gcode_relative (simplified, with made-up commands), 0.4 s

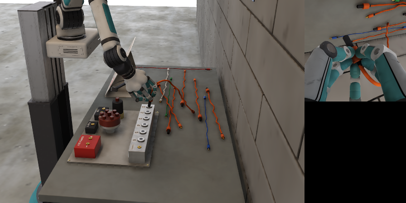R 493 -350 245, 47 38 -79, 58 54 61, 19, tips 0 -15 145, 13 -4 146, 11 15 145, -11 15 145, -12 -4 146. Base. Camera 629 -1648 832, -8 90 -42, 100 10 0

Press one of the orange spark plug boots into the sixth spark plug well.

G91 G1 X-32.9 Y-55.8 Z-62.1 A7.7 B-5.1 C-2.2 S3.8
